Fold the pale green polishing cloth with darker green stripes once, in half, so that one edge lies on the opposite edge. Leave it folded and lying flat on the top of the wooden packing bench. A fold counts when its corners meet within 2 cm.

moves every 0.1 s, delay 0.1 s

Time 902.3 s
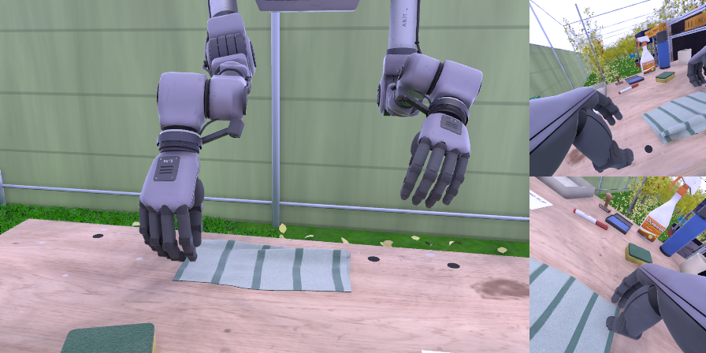C517 R470581425511599512479514403022t515528624i522566625m505566626r488566622l468566609e480520522 L554565440461590482515525596050t515486624i523420625m505421625r486420622l465421610e577544551

R484500503 B501516500
R485500503500500499500 B501516500
R485500503 B501515500
R486499503 B501514500
R489500502 B500512500
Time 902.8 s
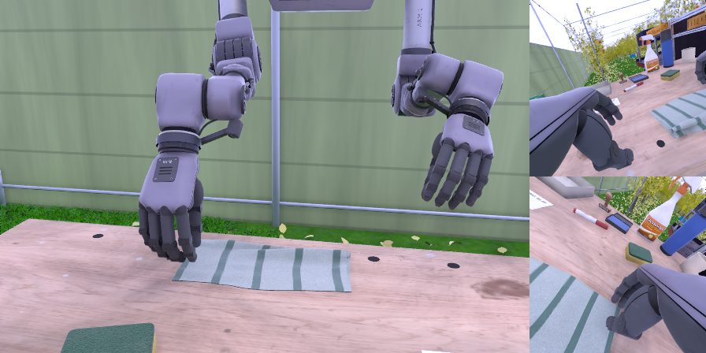C517 R470581425512599512480515403022t515528624i522566625m505566626r488566622l468566609e483522522 L562565439461590482515525596050t515486624i523420625m505421625r486420622l465421610e585544550

R489500502 B500510500
R492500502 B500508500
R494500501 B501505500
B501503500
hold
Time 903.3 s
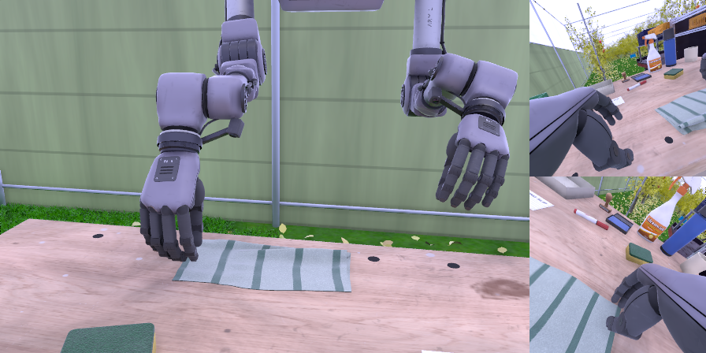C517 R470581425512599512480515403022t515528624i522566625m505566626r488566622l468566609e486523522 L567565438461590482515525596050t515486624i523420625m505421625r486420622l465421610e589544549

hold
hold
hold
R500500500
hold
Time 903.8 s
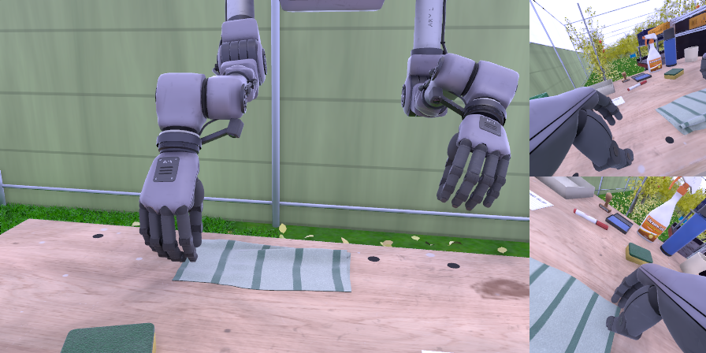C517 R470581425512599512480515403022t515528624i522566625m505566626r488566622l468566609e486523521 L567565438461590482515525596050t515486624i523420625m505421625r486420622l465421610e590544549

hold
R500502498500500501500t500502500i500499500m500497499r500497500l500498500
R500504496501499502500t500505500i500496500m500494499r500495500l501496500
R501505494501499502500m500494500r500495500l501496500
R501506493501499503500t500505500i500496500m500495500r501494500l501496500
R501508493502499503500t500504500i500495500m500495500r501494500l501496500
